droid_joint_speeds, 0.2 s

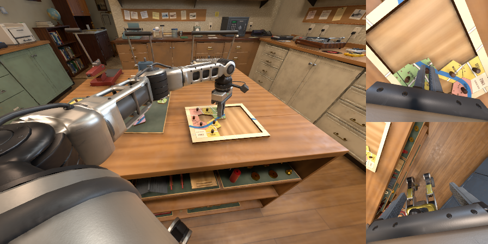R joints 152 40 -109 108 -40 99 -116, 306 -153 331, 0 0 -100, 0 -100 0, 110. L joints 84 26 -82 52 90 -87 114, 593 203 38, 0 -14 -99, -100 2 0, 10. Torso joints 296. Base. Head 38 41. Camera 106 52 397, 59 47 -66, 62 -78 0

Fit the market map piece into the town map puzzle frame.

[0.00, 0.00, 0.00, 0.00, 0.00, 0.00, 0.00, 0.00, -0.03, 0.01, 0.00, 0.00, -0.01, 0.02, -0.01, 1.00, 0.000, 0.000, 0.000, 0.00, 0.00, 0.00]
